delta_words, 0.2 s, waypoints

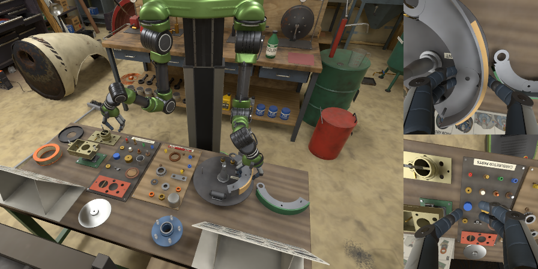R -472 827 949, 0 100 0, 100 0 -7, 27, tips 0 -23 145, 12 22 147, -12 22 147. L 199 891 676, -9 100 3, 95 10 -29, 46, tips 0 32 145, 12 -31 146, -12 -31 146. Base. Camera 998, -1 68 73, 100 1 0

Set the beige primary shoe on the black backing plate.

R right 0 open 1t500500500i500501500m500500500 L right 1 down 3 tipaway 0 close 15t500472491i500525492m500525492 B500500500
